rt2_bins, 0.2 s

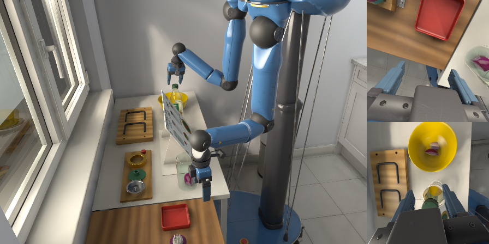R 382 -425 263, 16 -31 -94, -98 -16 -12, 60. L 339 366 138, 0 0 -100, 16 -99 0, 94. Base. Camera 444 1197 925, -5 -86 -50, -99 10 -6

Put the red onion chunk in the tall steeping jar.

0 129 97 104 143 132 104 92 128 128 128 128 128 128 0 128 128 128
